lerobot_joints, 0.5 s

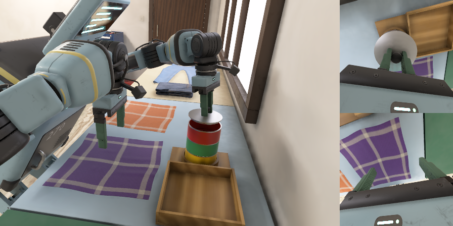R joints 149 43 -84 122 120 -100 83, 376 -161 185, -1 0 -100, 0 -100 0, 110. L joints 144 5 -89 54 102 -96 28, 625 20 206, 13 -7 -99, -39 -92 1, 24. Torso joints 317. Base. Camera 613 -674 498, -14 90 -41, 98 18 5
{"right_j1.pos": 149.0, "right_j2.pos": 42.7, "right_j3.pos": -83.7, "right_j4.pos": 122.4, "right_j5.pos": 119.7, "right_j6.pos": -99.5, "right_j7.pos": 83.0, "right_grip.pos": 100, "left_j1.pos": 143.9, "left_j2.pos": 4.5, "left_j3.pos": -89.4, "left_j4.pos": 54.1, "left_j5.pos": 102.4, "left_j6.pos": -96.2, "left_j7.pos": 28.3, "left_grip.pos": 22, "t1.pos": 317.3, "forward.pos": 0.0, "left.pos": 0.0, "turn_left.pos": 0.0}

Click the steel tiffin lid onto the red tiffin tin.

{"right_j1.pos": 149.0, "right_j2.pos": 42.8, "right_j3.pos": -83.6, "right_j4.pos": 122.4, "right_j5.pos": 119.7, "right_j6.pos": -99.5, "right_j7.pos": 83.0, "right_grip.pos": 100, "left_j1.pos": 142.3, "left_j2.pos": 5.7, "left_j3.pos": -89.6, "left_j4.pos": 56.8, "left_j5.pos": 101.4, "left_j6.pos": -94.7, "left_j7.pos": 29.7, "left_grip.pos": 0, "t1.pos": 317.4, "forward.pos": -0.1, "left.pos": 0.1, "turn_left.pos": 0.0}
